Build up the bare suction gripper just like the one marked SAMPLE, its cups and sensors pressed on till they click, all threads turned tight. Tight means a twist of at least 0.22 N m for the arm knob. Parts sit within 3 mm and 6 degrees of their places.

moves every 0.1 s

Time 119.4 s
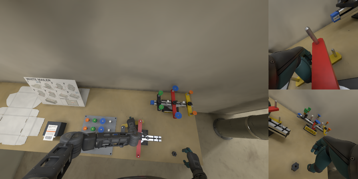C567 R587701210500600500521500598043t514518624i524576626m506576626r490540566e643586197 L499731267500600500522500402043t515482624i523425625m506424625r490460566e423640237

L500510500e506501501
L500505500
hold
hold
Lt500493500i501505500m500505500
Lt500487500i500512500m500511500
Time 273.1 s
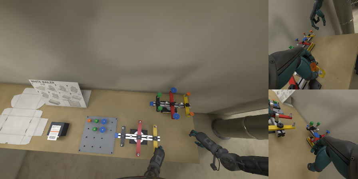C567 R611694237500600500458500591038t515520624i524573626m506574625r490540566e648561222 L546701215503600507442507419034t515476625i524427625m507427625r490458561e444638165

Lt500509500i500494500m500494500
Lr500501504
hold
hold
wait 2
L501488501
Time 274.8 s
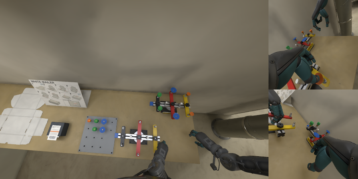C567 R611695237500600500458500591038t515520624i524573626m506574625r490540566e648561221 L551697222500600498442498419045t514485624i524424625m507424625r490460566e452640168

hold
L496510499t501496500
L497506499t501496500
L498502500t501495500
L499498500
L500495500t501496501
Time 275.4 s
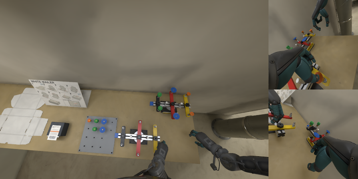C567 R611694237500600500458500591038t515520624i524573626m506574625r490540566e648561222 L550697222499600498442498419042t515481624i524424625m507424625r490460566e452639168

L501495500t500499500
Lt500502500
L499504500
L499508500
L498510501
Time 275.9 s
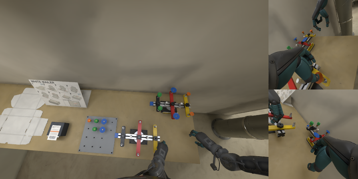C567 R611694237500600500458500591038t515520624i524573626m506574625r490540566e648561222 L550697222500600499442499419042t515482624i524424625m507424625r490460566e452639168

L498511500
L497512500
Le496503504
L496511499t500498501
hold
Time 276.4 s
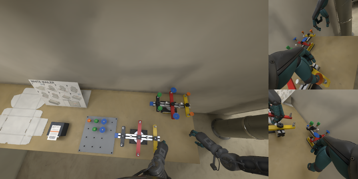C567 R611695237500600500458500591038t515520624i524573626m506574625r490540566e648561221 L551697222500600498442498419044t515484624i524424625m507424625r490460566e452640169

L496509499t500499501
L495500499t501492500i499504500m500503500
L491490501502499500500t501482497i499509499m499508498r500500497
L477487508502497499500t501474493i499514497m499513496
L462490514502496499500t499504500i500498500m500498500r500500501
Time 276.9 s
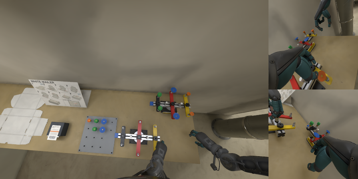C567 R611694236500600500458500591038t515520624i524573626m506574625r490540566e648560222 L546694223500600499443499418020t516468622i523433624m506432623r490460564e448639167

L451496517501495500500
L448500518500495500500m501492503
L448501518500495500500m500497501e460496502
L448501518500494501500e460494503
L448501519500494501500
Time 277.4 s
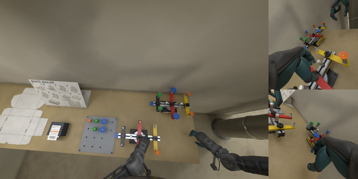C567 R611694237500600500458500591038t515520624i524573626m506574625r490540566e648560222 L519693233500600500451500413039t515480624i523426625m506426625r490460566e427637167

L448501518500494500500
L448502518501495500500
L448502518501495501500
L448502518500494501500
L448502517500494500500
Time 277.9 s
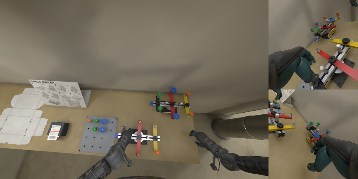C567 R611694237500600500458500591038t515520624i524573626m506574625r490540566e648561222 L494694241500600500459500409039t515480624i523426625m506426625r490460566e408631168

L448504518500494500500e463481509
L448506518500495500500
L450511518500495500500
L451516516500495501500
L451519516500494501500
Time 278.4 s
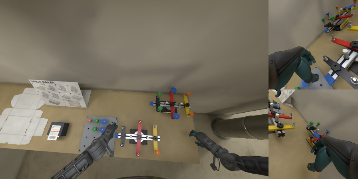C567 R611694236500600500458500591038t515520624i524573626m506574625r490540566e648561222 L465699251500600499469500405039t515480624i523426625m506426625r490460566e391620173

L450519517501495500500
L451519517501495500500
L451519516500495500500
L451518516500494500500
L451518517500495501500
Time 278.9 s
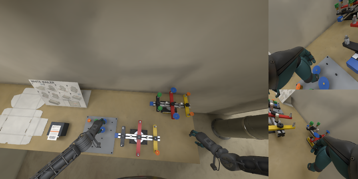C567 R611694237500600500458500591038t515520624i524573626m506574625r490540566e648561222 L439709260500600500479500402039t515480624i523426625m506426625r490460566e383613177

L451519517500495501500e490494513
L451518517500495500500e491495514
L451518516500495500500e494497513
L452518516500495500500e496499514
L453518516500495500500e497501515
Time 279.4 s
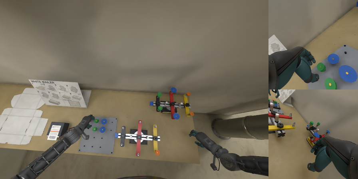C567 R611694237500600500458500591038t515520624i524573626m506574625r490540566e648561222 L413719269500600499488499401039t515480624i523426625m506426625r490460566e379611184

L456517515501495501500e498502516
L469517510501496501500e501505513
L483516505500498500500e504508508
L494511502
hold
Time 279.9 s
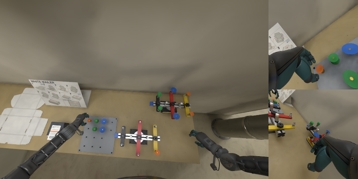C567 R611694237500600500458500591038t515520624i524573626m506574625r490540566e648561222 L399727274500600500493500400039t515480624i523426625m506426625r490460566e379614190

L500500500
hold
hold
hold
L505506500
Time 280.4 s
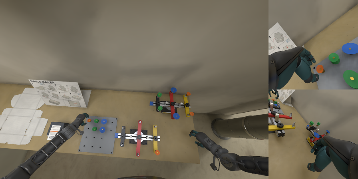C567 R611694237500600500458500591038t515520624i524573626m506574625r490540566e648561222 L399727274500600500493500400039t515480624i523426625m506426625r490460566e379614190

L510513499
L510517499
L504517499
L500513500
L500508500
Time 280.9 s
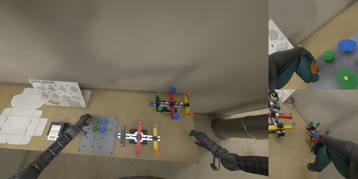C567 R611694237500600500458500591038t515520624i524573626m506574625r490540566e648561222 L402735274500600500493500400039t515480624i523426625m506426625r490460566e384620190

L500504500
hold
hold
Lt500495500i500504500m500505500
hold
Li500504500
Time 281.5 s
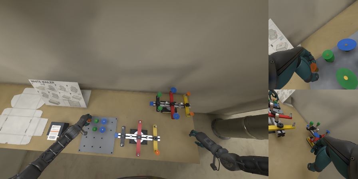C567 R611694237500600500458500591038t515520624i524573626m506574625r490540566e648561222 L402736274500600500493500400035t515478624i523428625m506428625r490460566e385621191

Lt500497500i500504500m500505500
Lt500497500i500504500
Li500504500m500505500
Lt500497500i500504500m500505500
Lt500497500i500504500m500505500
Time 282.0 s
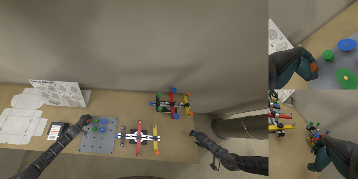C567 R611694237500600500458500591038t515520624i524573626m506574625r490540566e648561222 L402736274500600500493500400023t515473624i523435625m506436625r490460566e385621191

Lt500497500i500504500m500505500
Lt500497500i500504500m500505500
Lt500501500i500504500m500499500
L500500500t500499500i500501500m500501499
Lt501494499i500501499m500503498r500500498
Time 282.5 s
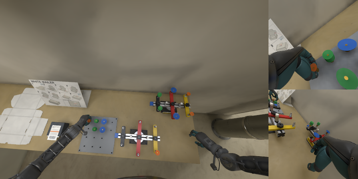C567 R611694237500600500458500591038t515520624i524573626m506574625r490540566e648561222 L402736274500600500493500400019t515473624i524439626m506438626r490460566e385621191

Lt501494499r500500497
L500498500
L501489500i500502500r500500497
L502478500t500497499
L512470499500501500500r500499498
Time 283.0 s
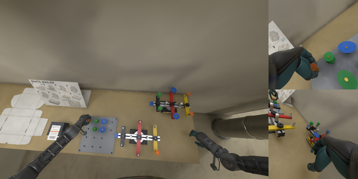C567 R611694237500600500458500591038t515520624i524573626m506574625r490540566e648561222 L402731274500600500493500400017t515471624i524438625m506439625r490460562e383618189

L524467498500502500500
L537468497501504500500
L544470496501505500500
L549475495500505499500
L552480495500506499500e504505498
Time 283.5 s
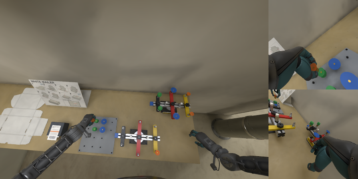C567 R611694237500600500458500591038t515520624i524573626m506574625r490540566e648561222 L421715272500600501486501401017t515471624i524439625m506439625r490459561e380613184

L555482495501506500500e508510499
L555482496501506500500
L554482495501506499500
L554483495501506499500
L554483494500506499500
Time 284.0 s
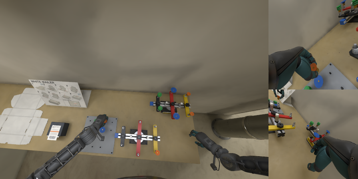C567 R611694236500600500458500591038t515520624i524573626m506574625r490540566e648560222 L450705269501600503475503403017t515471624i524439625m506439625r490459561e387620183

L554482495500506500500
L554482495501506500500
L555482495501506499500
L555484495500506499500e528521507
L554487495501506500500e531521508
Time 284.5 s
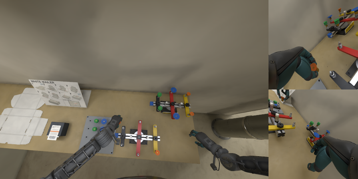C567 R611694237500600500458500591038t515520624i524573626m506574625r490540566e648560222 L479696266501600504465504406017t515471624i524439625m506439625r490459561e400632184

L556491495501506500500e535522508
L557495494500506499500
L557497495500506499500
L556498494501506499500
L557498494501506499500
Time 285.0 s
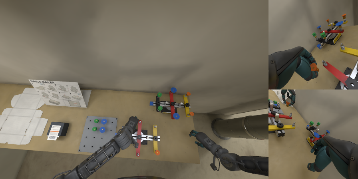C567 R611694237500600500458500591038t515520624i524573626m506574625r490540566e648561222 L509693263502600505455505411017t515471624i524439625m506439625r490459561e420642188

L557499494501506499500
L557500495501507499500e541509513
L556501494500507500500e540506515
L554501495500506500500t500495499i499503499m500503500r500500499e540503514
L549502495501505499500e536501511
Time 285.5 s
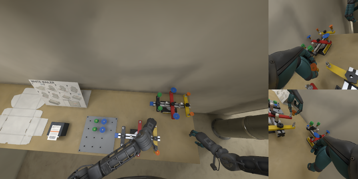C567 R611694237500600500458500591038t515520624i524573626m506574625r490540566e648561222 L539693260503600505445506417017t515471624i524439625m506439625r490459561e443646195

L534506496501504499500r500500498
L518510498
L506508499
Lt500497500i500502500m500502499
Lr500500501
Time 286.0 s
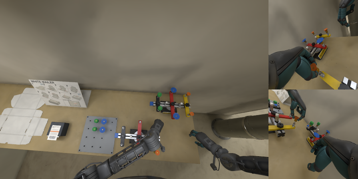C567 R611694237500600500458500591038t515520624i524573626m506574625r490540566e648561222 L549696259504600506442507419016t515471624i523439625m506439626r490459559e450646197

hold
Lt500496499
L500500500
hold
hold
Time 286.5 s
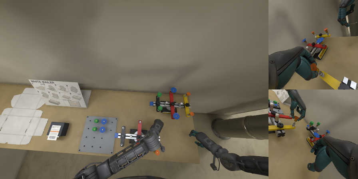C567 R611694237500600500458500591038t515520624i524573626m506574625r490540566e648561222 L548696259504600506442508419016t515471624i524439626m506439626r490459560e450646197

L501501500500500502500
L501502500499500504500
L502503500
L501504500500500502500
L500506500500500502500
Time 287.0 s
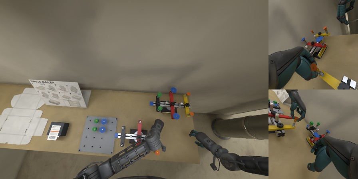C567 R611694237500600500458500591038t515520624i524573626m506574625r490540566e648561222 L549697259500600506442505419016t515471624i524439626m506439626r490459560e452646197

L500507500
L500509500
L500510500t500498499i500501499m500501499
L500506500t500499500m500501500
Lt500501500i500499500m500499500
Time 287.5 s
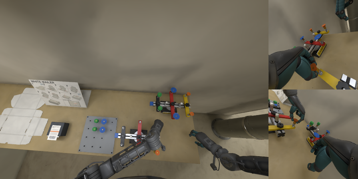C567 R611694237500600500458500591038t515520624i524573626m506574625r490540566e648561222 L549701259499600505442504419016t515471624i524439625m506439626r490459560e453646198

Lt500503500i500496500m500496500
Lt500505500i500494501m500494500
Lt500513500i500486500m500485500r500501503
Lt500511500m500488500r500501504
Lt500506501r500501505
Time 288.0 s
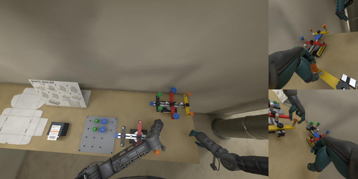C567 R611694237500600500458500591038t515520624i524573626m506574625r490540566e648561222 L549701259499600505442504419040t515482624i524427625m506426626r490460562e453646198

Lt500501500
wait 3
Lr500500501
hold
hold
L501489501
L503479504499500500500
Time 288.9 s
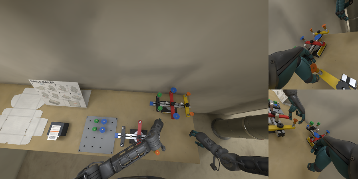C567 R611694237500600500458500591038t515520624i524573626m506574625r490540566e648561222 L549701259499600505442504419043t515482624i524424625m506424626r490460566e453646197

L508483512497500499500e503500522
L512494519495500499500e504499538
L509503517e503498533
L504509506e499498518
L499512500499500500500e496499510
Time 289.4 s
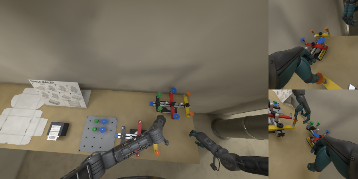C567 R611694236500600500458500591038t515520624i524573626m506574625r490540566e648561222 L553697265500600501442501419044t515483624i524424625m506424626r490460566e454646210

L497513499e495500507
L496513499t500498501e495501504
Lt501496501
hold
Lt501495500
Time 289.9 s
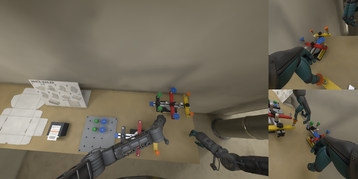C567 R611695237500600500458500591038t515520624i524573626m506574625r490540566e648561221 L553697265500600498442499419045t514485624i524424625m506424626r490460566e454645213

L495512498t501495500
L496508499t501495500
L497504499t501495500
L498500500t501495501
L499496500
hold
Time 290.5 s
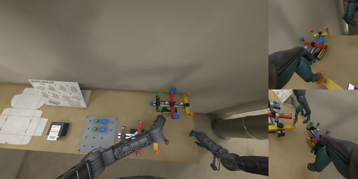C567 R611694237500600500458500591038t515520624i524573626m506574625r490540566e648560222 L553696265499600499442499419041t515480625i524424625m506424626r490460566e453645213

Lt500501500
L500504500t499503499
L499508500
L499510500
L497512499t500501500
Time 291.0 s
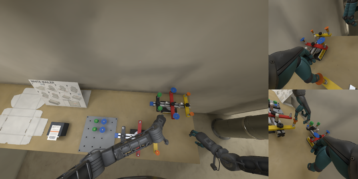C567 R611694237500600500458500591038t515520624i524573626m506574625r490540566e648560222 L553697266500600500442500419043t514482624i524424625m506424626r490460566e453645212

L496513498
hold
Lt501499501
hold
L495510498t502506501i500493500m500493500
L493501499t502508501
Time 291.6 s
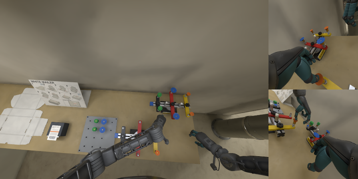C567 R611694237500600500458500591038t515520624i524573626m506574625r490540566e648561222 L553697266500600499442499419044t514482624i524423625m506423626r490460566e454645212

L488491500t502510501
L472489501502501499500t500510501
L456493504t499502500i500499500
L444499504500502500500t499499499e447498497
L442500504500502500500t499497499e445494498
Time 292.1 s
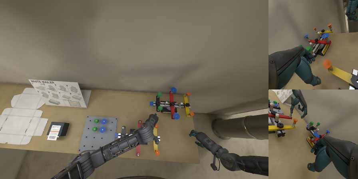C567 R611694237500600500458500591038t515520624i524573626m506574625r490540566e648560222 L539694266500600500441500419060t516492625i524417625m506417626r490460566e437646210

L442501505500502500500e445491497
L443502503500502500500
L443502504500502500500
L442502504500502500500
L442502504500502500500
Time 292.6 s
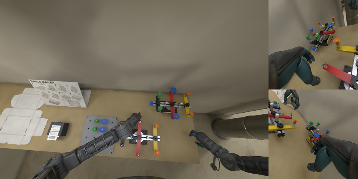C567 R611694237500600500458500591038t515520624i524573626m506574625r490540566e648560222 L505695269500600500437501422058t515490624i524417625m506417626r490460566e409639208

L443503504500502500500
L445510504
L446517504500502501500e463471499
L448524503
L449526504500502500500
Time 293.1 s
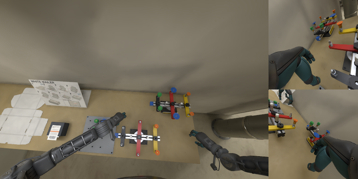C567 R611694237500600500458500591038t515520624i524573626m506574625r490540566e648560222 L476701271500600500435500424058t515490624i524417625m506417626r490460566e388624206

L449528502
L449527503500502500500
L450528503
L450528504500502500500
L451527503
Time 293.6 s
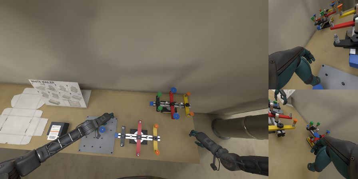C567 R611694236500600500458500591038t515520624i524573626m506574625r490540566e648561222 L450716272500600500432500427058t515490624i524417625m506417626r490460566e379614207

L454525503500501500500
L467523502500501500500
L480519503
L493512500
hold
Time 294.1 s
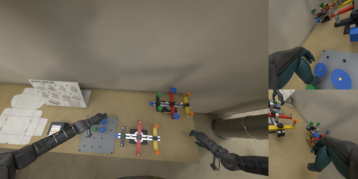C567 R611694237500600500458500591038t515520624i524573626m506574625r490540566e648561222 L434727274500600500431501427058t515490624i524417625m506417626r490460566e377611213

hold
hold
L500500500
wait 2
L504506496
L507513493499501501500
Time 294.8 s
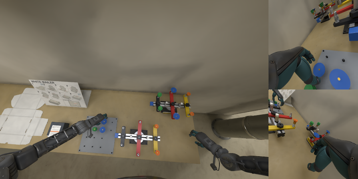C567 R611694237500600500458500591038t515520624i524573626m506574625r490540566e648561222 L435729272500600500431500428058t515490624i524417625m506417626r490460566e378612213

L506518493
L502517499500500500500
L500514499
L500509500
L499505501
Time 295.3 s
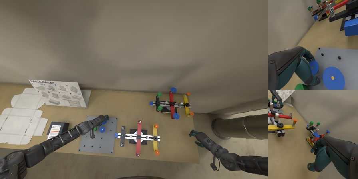C567 R611694237500600500458500591038t515520624i524573626m506574625r490540566e648561222 L436736271500600499431499428058t515490624i524417625m506417626r490460566e382616214

hold
hold
Lt500495500i500505500m500505500
hold
Lt500495500i500505500m500505500
Lt500496500i500505500m500506499
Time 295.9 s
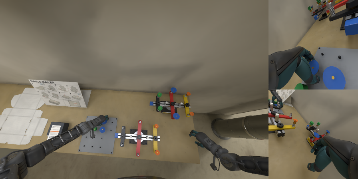C567 R611694237500600500458500591038t515520624i524573626m506574625r490540566e648561222 L436736271500600500431500428049t515485624i524421625m506422626r490460566e382617214

Lt500496500i500505500m500506499
Lt500496500i500505500m500505500
Lt500496500i500505500m500504500
Lt500496500i500505500m500504500
Lt500496500i500505500m500505500
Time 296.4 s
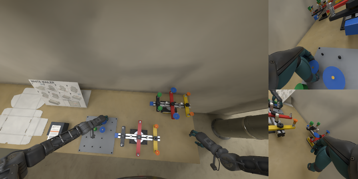C567 R611694237500600500458500591038t515520624i524573626m506574625r490540566e648561222 L436736271500600500431499428036t515480624i524429625m506429625r490460566e382617214

Lt500496500i500505500m500505500
Lt500501500i499500500m500505500
Li500499500m500505500
Lm500505500
Lm500505500
